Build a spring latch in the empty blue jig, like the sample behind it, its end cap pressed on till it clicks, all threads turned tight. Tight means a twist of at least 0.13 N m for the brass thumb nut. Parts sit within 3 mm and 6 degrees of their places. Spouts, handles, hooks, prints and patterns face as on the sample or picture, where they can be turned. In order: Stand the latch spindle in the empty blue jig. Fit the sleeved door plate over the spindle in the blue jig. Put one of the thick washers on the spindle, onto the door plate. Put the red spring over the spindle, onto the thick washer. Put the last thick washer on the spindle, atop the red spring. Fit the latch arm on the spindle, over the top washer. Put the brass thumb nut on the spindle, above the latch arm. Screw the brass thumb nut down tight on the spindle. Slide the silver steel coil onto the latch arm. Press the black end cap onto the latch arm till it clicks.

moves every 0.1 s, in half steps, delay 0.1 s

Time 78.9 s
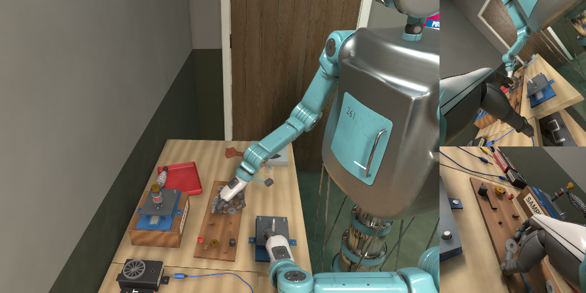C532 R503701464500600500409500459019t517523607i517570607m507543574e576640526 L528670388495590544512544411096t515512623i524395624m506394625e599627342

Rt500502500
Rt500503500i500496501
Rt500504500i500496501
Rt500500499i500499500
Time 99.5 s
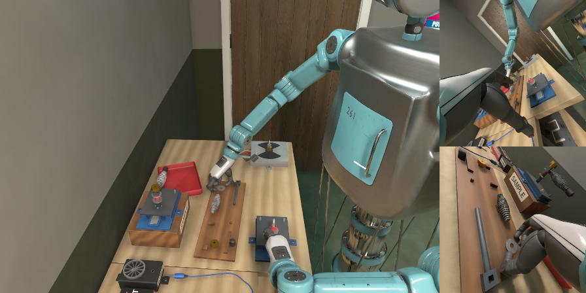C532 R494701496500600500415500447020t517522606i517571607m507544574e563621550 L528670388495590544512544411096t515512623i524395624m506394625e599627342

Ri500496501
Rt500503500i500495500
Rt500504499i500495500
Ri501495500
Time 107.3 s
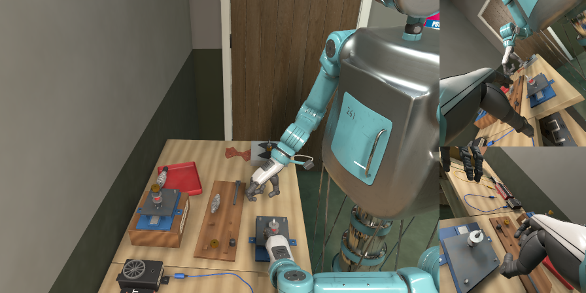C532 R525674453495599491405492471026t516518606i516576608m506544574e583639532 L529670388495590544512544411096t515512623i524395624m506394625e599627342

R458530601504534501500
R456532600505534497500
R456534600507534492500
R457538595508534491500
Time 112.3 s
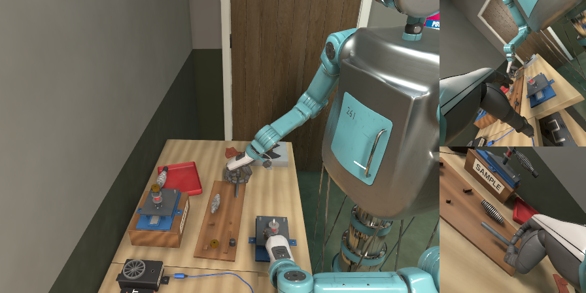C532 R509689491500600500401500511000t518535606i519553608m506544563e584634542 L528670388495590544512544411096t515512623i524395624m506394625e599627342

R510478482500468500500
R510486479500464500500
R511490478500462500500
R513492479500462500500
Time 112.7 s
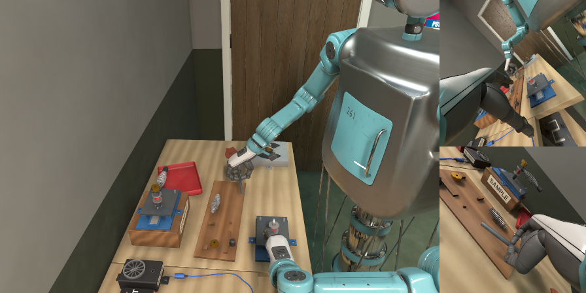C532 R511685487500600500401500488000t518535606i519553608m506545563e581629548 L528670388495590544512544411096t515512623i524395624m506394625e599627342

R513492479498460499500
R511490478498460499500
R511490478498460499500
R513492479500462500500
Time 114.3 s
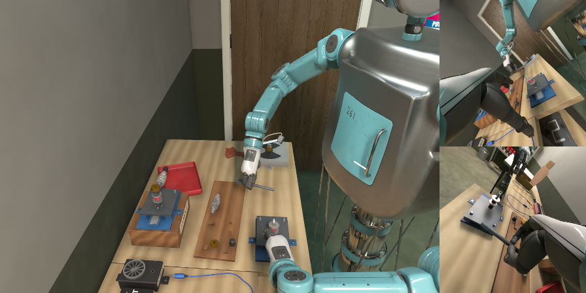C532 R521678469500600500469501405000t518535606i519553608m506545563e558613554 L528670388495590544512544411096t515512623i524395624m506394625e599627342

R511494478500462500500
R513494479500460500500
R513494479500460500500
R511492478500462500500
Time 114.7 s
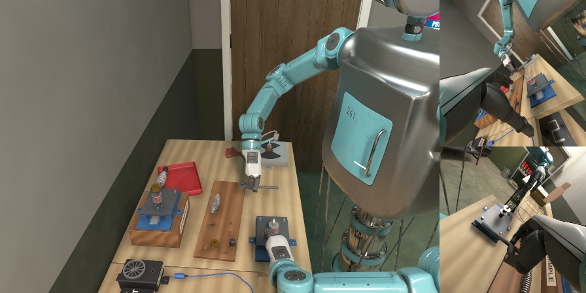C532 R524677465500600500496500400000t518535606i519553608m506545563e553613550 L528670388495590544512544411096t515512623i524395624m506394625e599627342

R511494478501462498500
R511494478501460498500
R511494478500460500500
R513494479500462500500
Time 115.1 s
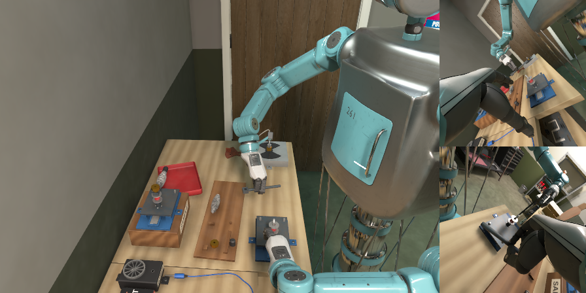C532 R526676460501600501525501403000t518535606i519553608m506545563e548615544 L528670388495590544512544411096t515512623i524395624m506394625e599627342

R513496479500462500500t500505498
R511496478498462499500
R511494478498462499500
R511494478501462498500
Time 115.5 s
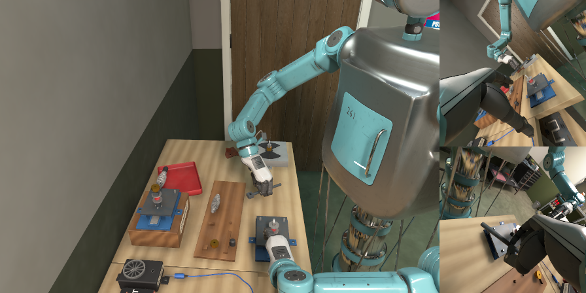C532 R528675456501600500550500413000t517535606i519553608m506545563e544616537 L528670388495590544512544411096t515512623i524395624m506394625e599627342

R513496479503460500500
R511496478500460500500
R511496478500462500500
R513496479500462500500
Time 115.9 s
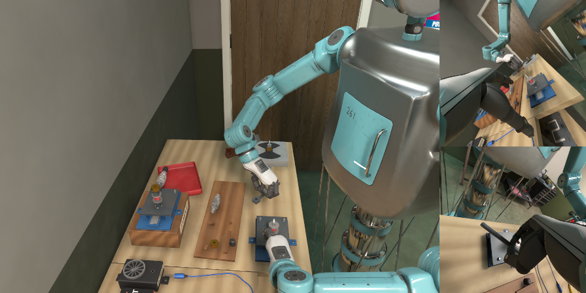C532 R531674451501600501573500431000t517535606i519553608m506545563e539617527 L528670388495590544512544411096t515512623i524395624m506394625e599627342

R513496479500462500500
R511496478500462500500
R511496478500462500500
R511496478500460500500
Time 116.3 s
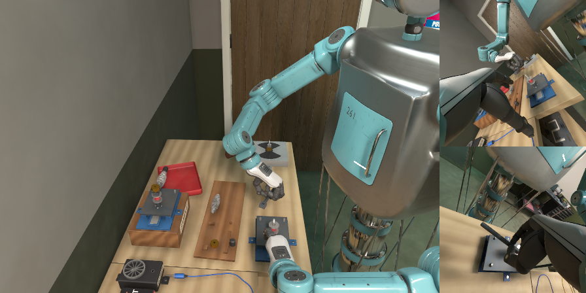C532 R533673447500600501589500454000t517535606i519553608m506545563e535617518 L528670388495590544512544411096t515512623i524395624m506394625e599627342

R511498478500460500500
R513504479500462500500
R510514482501470498500t501505498i502493495
R508520488500478500500
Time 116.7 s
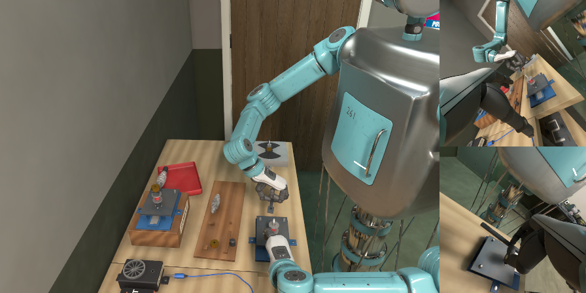C532 R536673443500600501597500477000t517535606i519553608m506545563e534616510 L528670388495590544512544411096t515512623i524395624m506394625e599627342

R502514494
R501506498502496501500
hold
R500498500500500500500
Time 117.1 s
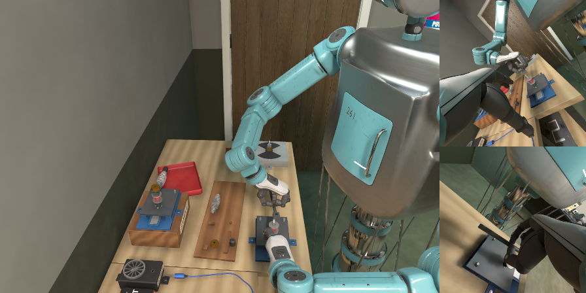C532 R537676441500600502599500487000t517535606i521553608m506545563e534617505 L528670388495590544512544411096t515512623i524395624m506394625e599627342

hold
R500500500500504500500
R500504500497508500500
R500504500496512502500
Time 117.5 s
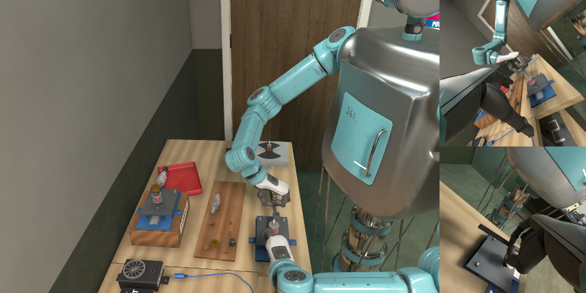C532 R536676441500600501599500486000t517535606i521553608m506545563e534617505 L528670388495590544512544411096t515512623i524395624m506394625e599627342

R500504500496514502500
R500504500497514500500
R500504500497512500500e501500514
R500502500499508502500
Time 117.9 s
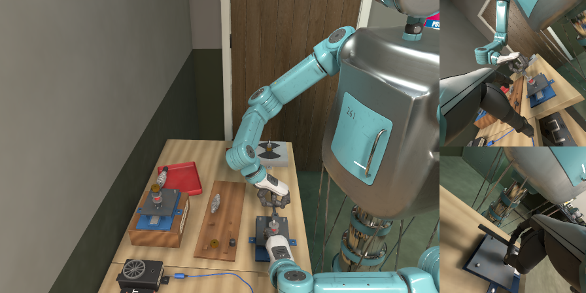C532 R536677441499600499597500477000t517535606i521553608m506545563e535618509 L528670388495590544512544411096t515512623i524395624m506394625e599627342

R500502500499504502500
hold
R500500500
hold
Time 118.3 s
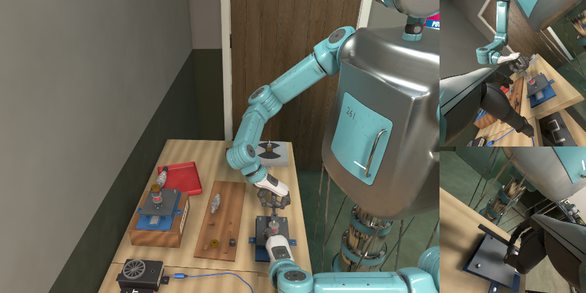C532 R536678441499600498596501474000t517535606i521553608m506545563e535618510 L528670388495590544512544411096t515512623i524395624m506394625e599627342

Rt502505498
R498502499499500492500
R497504497499500486500
R500506497498500487500
R500508497498500493500
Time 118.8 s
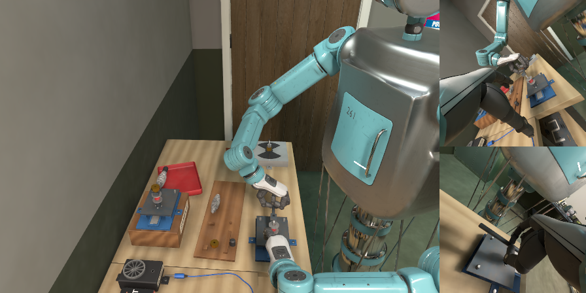C532 R536678441505600498596495473000t518535606i521553608m506545563e535619508 L528670388495590544512544411096t515512623i524395624m506394625e599627342

R500512500
R500514500
R500516500
R500516500
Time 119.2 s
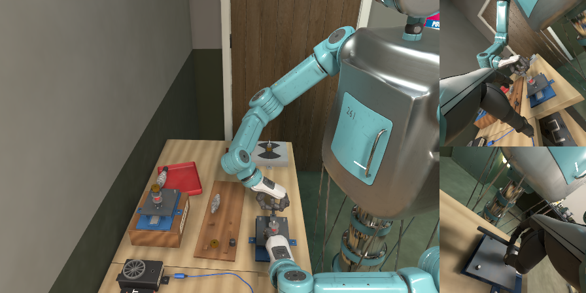C532 R536680441507600497596492474000t518535606i521553608m506545563e536619508 L528670388495590544512544411096t515512623i524395624m506394625e599627342

R500516500
R500512500
R500508500
hold
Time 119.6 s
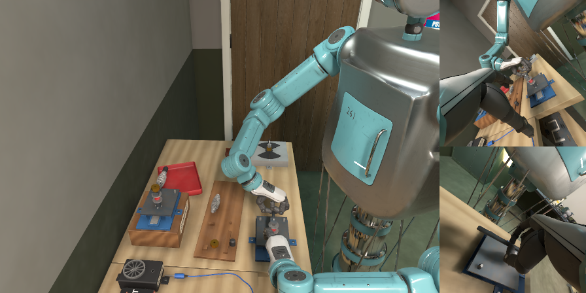C532 R537683441507600497596492474000t518535606i521553608m506545563e536620507 L529670388495590544512544411096t515512623i524395624m506394625e599627342

hold
hold
R500500500506500500500
R498498499511500499500
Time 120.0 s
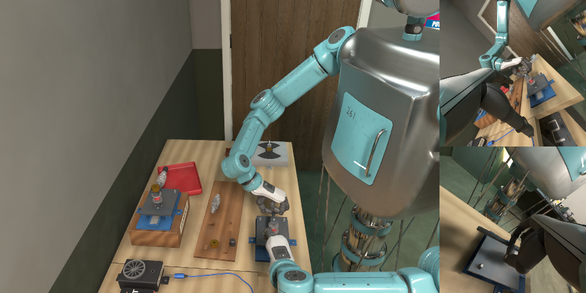C532 R537684441507600498596493473000t518535606i521552607m506545563e536620506 L529670388495590544512544411096t515512623i524395624m506394625e599627342

R498498499516498500500
R500496500516498500500
R500494500516498500500
R498494499513500500500
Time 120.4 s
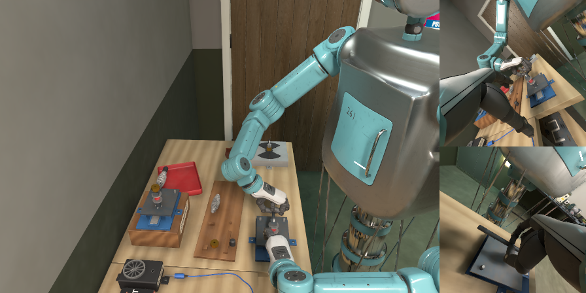C532 R536683441507599509596496474000t518535606i521553608m506545563e535619502 L528670388495590544512544411096t515512623i524395624m506394625e599627342

R498496499513500500500
R500496500513498500500
hold
hold
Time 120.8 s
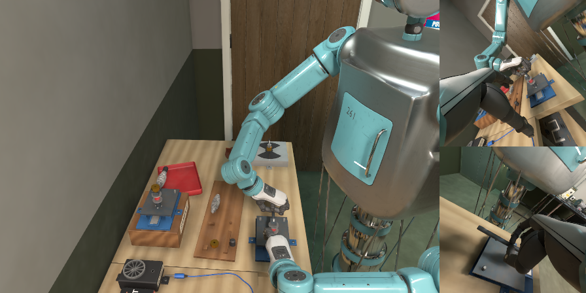C532 R536682441506598517597498475000t518535606i521553608m506545563e534618498 L528670387495590544512544411096t515512623i524395624m506394625e599627342

hold
R500504500496500502500
R500508500495500503500
R502510501492500503500
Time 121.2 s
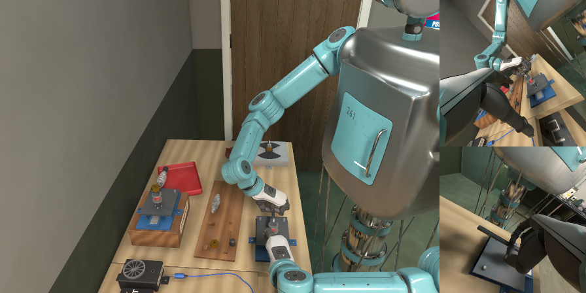C532 R536683441505599515597499475000t518535606i521553608m506545563e535618499 L528670388495590544512544411096t515512623i524395624m506394625e599627342

R502508501493500502500
R500506500496500502500
hold
hold
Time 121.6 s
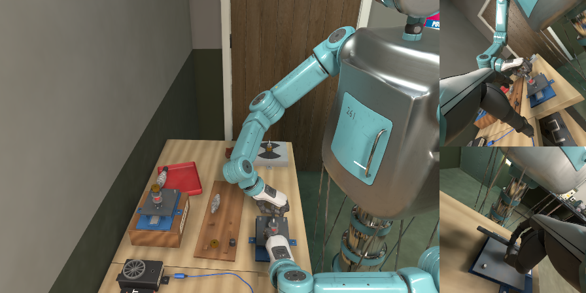C532 R536684441504599511597499475000t518535606i521553608m506545563e535619501 L528670388495590544512544411096t515512623i524395624m506394625e599627342

hold
Rt501503499i499497498
Rt499500500i500499500
Rt500499500i500501500
Rt500498500i501502500
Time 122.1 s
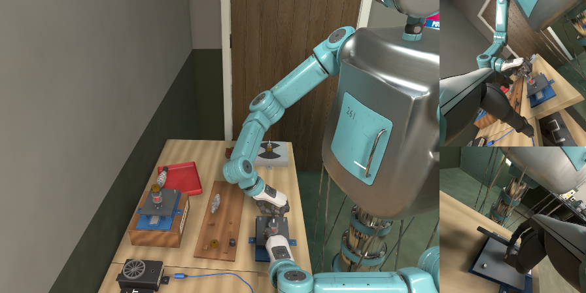C532 R536684441504599512597499475000t518534607i520553608m506545563e535619501 L528670388495590544512544411096t515512623i524395624m506394625e599627342

Rt501497500i501502499
Rt500496500i500504500m500500501
Rt500492501i499511500m500499505
Rt499494501i498511500m500498507
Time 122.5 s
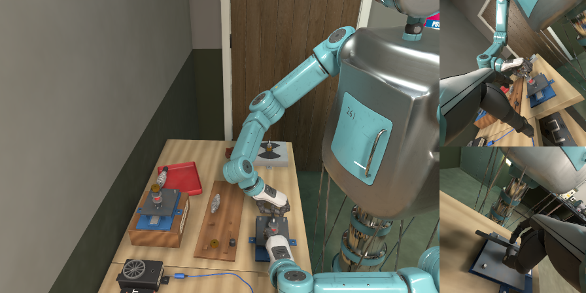C532 R536684441504599512597499475005t518531607i521556608m506545563e535619501 L528670388495590544512544411096t515512623i524395624m506394625e599627342

Rt499498500i497508500m500499507
Rm500500506
R500492500i498501500m500501504
R500476500m500501503
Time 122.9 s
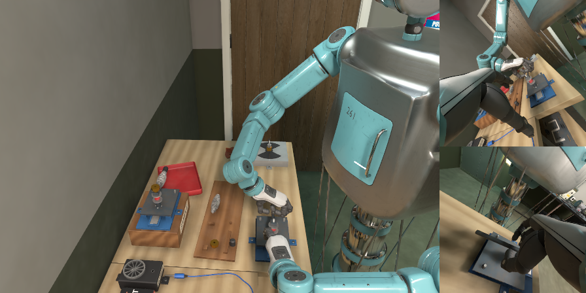C532 R536684441504599512597499475013t517527607i518566608m506543572e535619501 L528670388495590544512544411096t515512623i524395624m506394625e599627342

R500466500m500500502
R500466500
R500474500
R500486500
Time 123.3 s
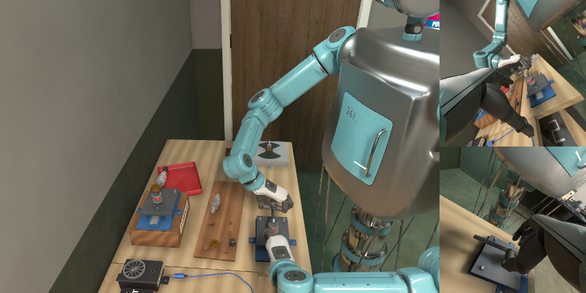C532 R536678441504599512597499475013t517527607i518566608m506543574e534617503 L528670388495590544512544411096t515512623i524395624m506394625e599627342

hold
hold
hold
Rt501497504i499504506m500500504
Rt501487513i500516515m499505522
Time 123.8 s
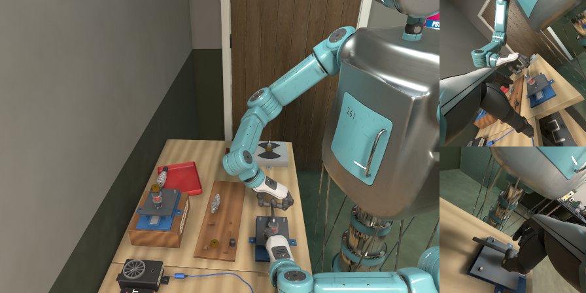C532 R536677441504599512597499475013t517527607i517566608m506543574e534617503 L528670388495590544512544411096t515512623i524395624m506394625e599627342

Rt501474518i501530517m498528544
Rt499469513i506530510m498552545
Rt499474505i505522502m500553529
Rt497485499i505510499m503539509
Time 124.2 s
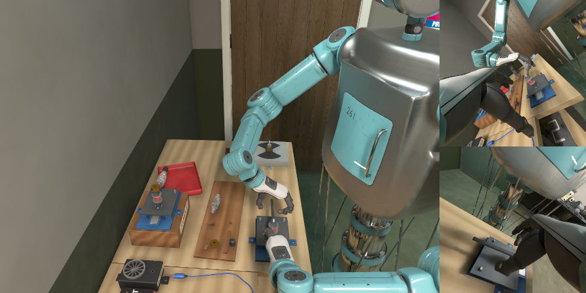C532 R536677441504599512597499475083t517495625i521601625m504587625e534617503 L528670388495590544512544411096t515512623i524395624m506394625e599627342

Rt498492498i503505499m502520500
hold
R497498500500502500500t499504501i501498501m500497500
R487492497496512502500t500511501i500492501m500489500
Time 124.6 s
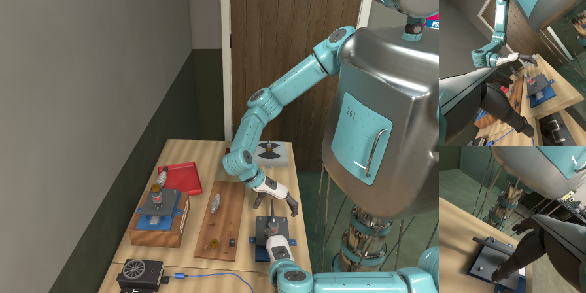C532 R536677441504599512597499474096t515489623i524605625m506605625e534617503 L528670388495590544512544411096t515512623i524395624m506394625e599627342

R474484493493524505500i500488501m500488500
R467480492492532506500t500512500i500488500m500489500e494490529
R462480489492536506500t499511500i500490500m500488500e494490532
R461482487492538506500t499512500i500489500m500488500e496492529
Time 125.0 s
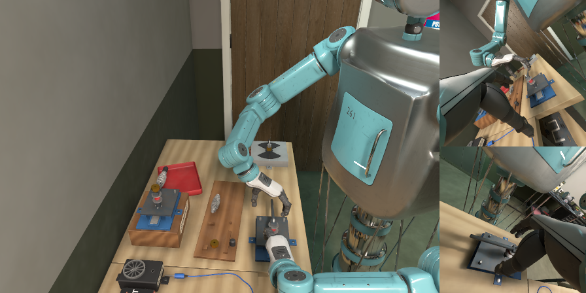C532 R531674440502600507591501458075t516502624i524592626m506592625e533616506 L528670388495590544512544411096t515512623i524395624m506394625e599627342

R461484487492538506500t500513500i500489500m500488500
R458486487492538506500t500511500i500489500m500488500
R458488487492538506500t500510500i500489500m500489500
R458492487493538505500t500508500i500495500m500495500
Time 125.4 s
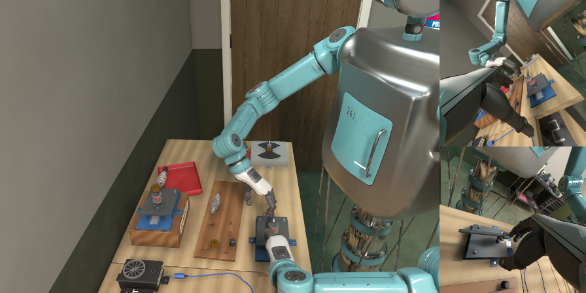C532 R521670436498600500574501432044t515517625i524577626m506575626e533615513 L528670388495590544512544411096t515512623i524395624m506394625e599627342

R458494487495540503500t500502500i500494500m500496500
R458498487495540503500t500503500
R459500486495540503500t500502499m500497499
R459506486496538502500t500502500m500499500
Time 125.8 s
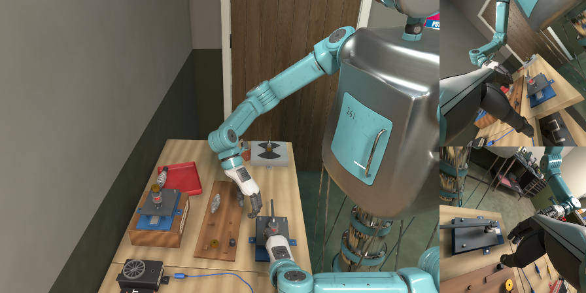C532 R512669433496600497551500414035t515521624i524572626m506571625e534616515 L528670388495590544512544411096t515512623i524395624m506394625e599627342

R458508487497538500500
R459512486499540502500
R456516486499540502500
R458518485498538499500
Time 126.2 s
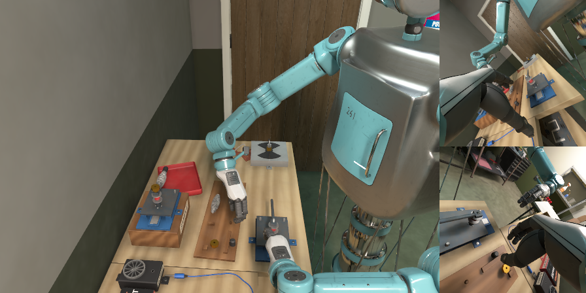C532 R503672431495600497525499403034t515522625i524571626m506571625e535617514 L528670388495590544512544411096t515512623i524395624m506394625e599627342

R458522485500538497500
R459526486500540497500
R459530486501540496500
R458538487501538496500
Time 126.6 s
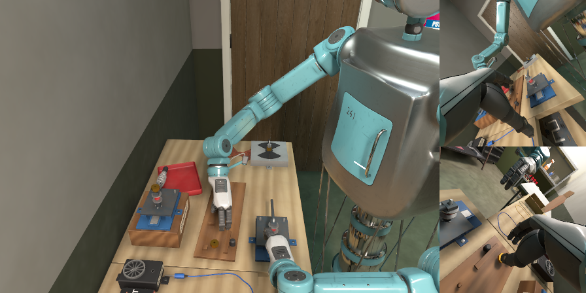C532 R495677428498600499497499400034t515522625i524571626m506571625e535619509 L528670388495590544512544411096t515512623i524395624m506394625e599627342

R459544486501534496500
R472546492503524497500
R485540495501514498500
R496524499
